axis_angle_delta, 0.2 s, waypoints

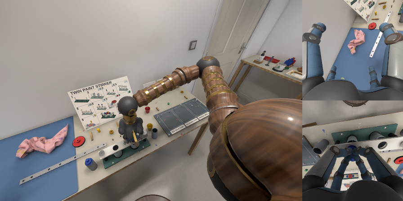R 470 -116 130, 9 0 -100, 79 60 7, 7, tips 0 -13 177, 11 1 177, 0 14 179, -17 0 180. L 556 537 310, 66 -53 -54, -56 -82 12, 195, tips 0 110 179, 110 0 179, 0 -110 179, -110 0 179. Base. Camera 107 -37 754, 64 -35 -68, -48 -88 0

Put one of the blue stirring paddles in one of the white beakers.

right position: -0.4 0.2 0.0; rotation: 0.96 0.27 -0.06 0.2; gripper: 0.0; thumb: 0.0 1.4 -0.9; index: -0.6 0.0 -0.3; middle: -0.6 -2.0 -1.2; ring: 2.2 0.0 -1.2
left position: 0.0 0.0 0.0; rotation: -0.29 0.31 -0.90 0.4; index: 0.0 0.0 0.0; middle: 0.0 0.0 0.0; ring: 0.0 0.0 0.0
base: 0.0 0.0 0.0
